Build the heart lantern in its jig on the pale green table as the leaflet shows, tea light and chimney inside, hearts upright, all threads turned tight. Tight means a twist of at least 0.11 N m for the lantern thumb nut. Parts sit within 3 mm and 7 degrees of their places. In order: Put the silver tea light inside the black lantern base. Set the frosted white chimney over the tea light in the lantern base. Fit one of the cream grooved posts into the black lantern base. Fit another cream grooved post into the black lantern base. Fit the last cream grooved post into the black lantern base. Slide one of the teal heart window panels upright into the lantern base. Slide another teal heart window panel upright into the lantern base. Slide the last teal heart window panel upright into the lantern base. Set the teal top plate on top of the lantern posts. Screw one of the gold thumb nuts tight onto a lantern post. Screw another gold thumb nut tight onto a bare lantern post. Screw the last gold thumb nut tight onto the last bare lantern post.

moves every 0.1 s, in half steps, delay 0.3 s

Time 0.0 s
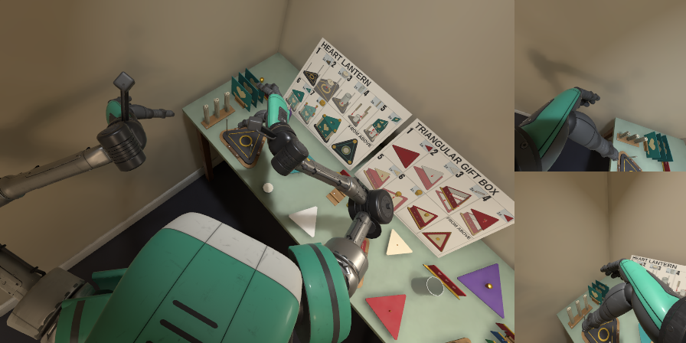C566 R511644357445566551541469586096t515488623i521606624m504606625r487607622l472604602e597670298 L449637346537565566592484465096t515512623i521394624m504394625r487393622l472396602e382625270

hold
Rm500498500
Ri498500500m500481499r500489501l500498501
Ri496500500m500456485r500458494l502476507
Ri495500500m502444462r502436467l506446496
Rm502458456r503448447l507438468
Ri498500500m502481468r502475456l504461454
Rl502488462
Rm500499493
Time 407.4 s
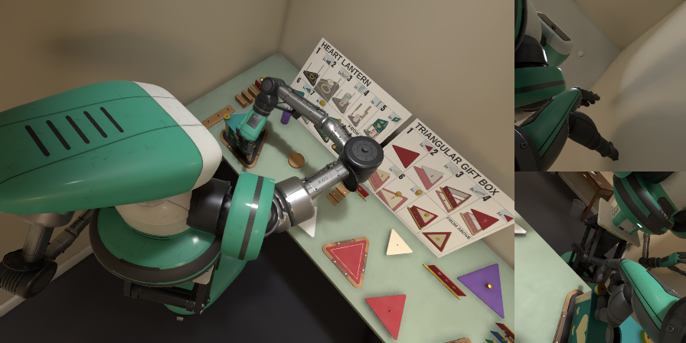C566 R516703360499600499443499418010t508529606i528564608m506545571r490542563l478540557e579643321 L397677355449447567439578515096t515512623i521394624m504394625r487393622l472396602e377688255

hold
Rt505503499i497496498
Rt506503499i496496498
Rt507502498i495497498
Rt507502498i494497498
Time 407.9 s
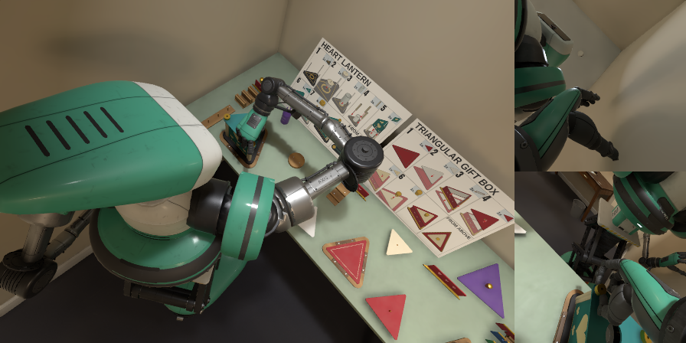C566 R516703360499600499443499418002t508534607i528559608m506545571r490542563l478540557e579643321 L397677355449447567439578515096t515512623i521394624m504394625r487393622l472396602e377688255

Rt507503498i494496498
Rt507503498i495495498
Rt506503497
Rt504499499i498499499
Rt503498499i499501499
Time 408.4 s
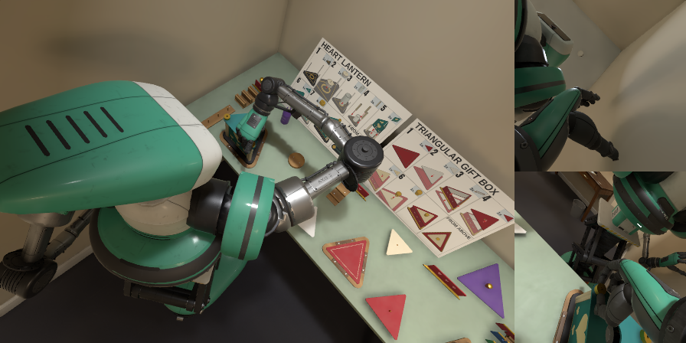C566 R516703361499600499443499418006t514533607i522563609m506545571r490542563l478540557e579643321 L397677355449447567439578515096t515512623i521394624m504394625r487393622l472396602e377688255

Rt502497499i499504499
Rt499497499i501503499
Rt494499500i505501500
Rt488501500i510498500
Rt487503501i512496500
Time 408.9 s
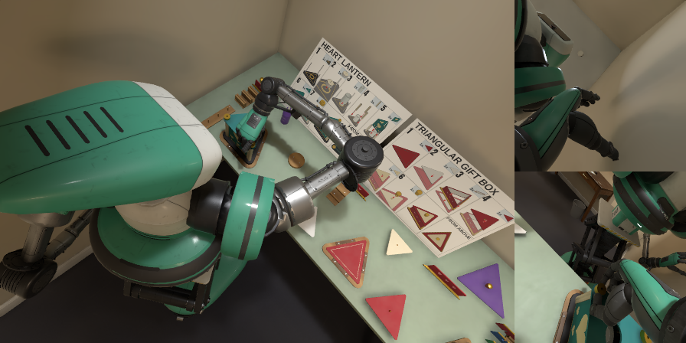C566 R516703360499600499443499418010t520530606i517565609m506545571r490542563l478540557e579643321 L397677355449447567439578515096t515512623i521394624m504394625r487393622l472396602e377688255

Rt491503500i508495500
Rt497505500i502494499
Rt503507499i497493499
Rt505508499i496493498
Rt505504499i496495498
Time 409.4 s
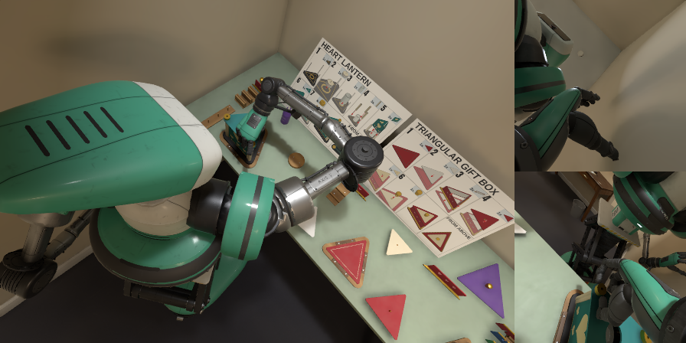C566 R516703360499600499443499418008t506530607i530563608m506545571r490542563l478540557e579643321 L397677355449447567439578515096t515512623i521394624m504394625r487393622l472396602e377688255

hold
Rt505502498i495496498
Rt506502499i495497498
Rt507502499i494497498
Rt508502498i495496497
